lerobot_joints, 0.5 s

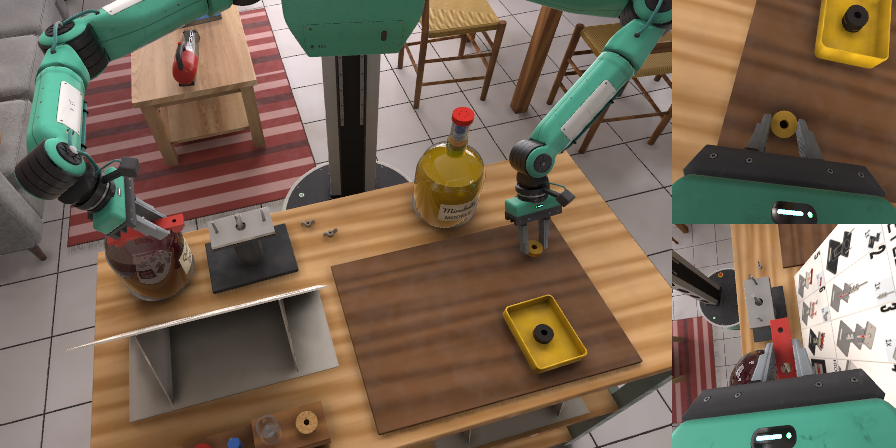R joints 85 54 -78 72 -67 94 -86, 657 -377 272, -12 46 -88, 96 27 0, 26. L joints 89 62 -125 111 -143 52 91, 576 392 34, 49 14 -86, 27 -96 -1, 37. Torso joints 697. Base. Camera 1185 -40 975, -59 -2 -81, 2 100 -4
{"right_j1.pos": 84.8, "right_j2.pos": 54.1, "right_j3.pos": -78.0, "right_j4.pos": 71.9, "right_j5.pos": -67.0, "right_j6.pos": 94.5, "right_j7.pos": -85.6, "right_grip.pos": 23, "left_j1.pos": 88.6, "left_j2.pos": 62.3, "left_j3.pos": -124.7, "left_j4.pos": 110.7, "left_j5.pos": -142.7, "left_j6.pos": 51.7, "left_j7.pos": 91.2, "left_grip.pos": 34, "t1.pos": 696.6, "forward.pos": 0.0, "left.pos": 0.0, "turn_left.pos": 0.0}

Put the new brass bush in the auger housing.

{"right_j1.pos": 84.6, "right_j2.pos": 54.1, "right_j3.pos": -78.0, "right_j4.pos": 71.9, "right_j5.pos": -67.1, "right_j6.pos": 94.3, "right_j7.pos": -85.7, "right_grip.pos": 0, "left_j1.pos": 94.7, "left_j2.pos": 61.6, "left_j3.pos": -123.1, "left_j4.pos": 114.0, "left_j5.pos": -134.9, "left_j6.pos": 55.6, "left_j7.pos": 84.5, "left_grip.pos": 25, "t1.pos": 699.4, "forward.pos": 0.0, "left.pos": 0.0, "turn_left.pos": 0.0}
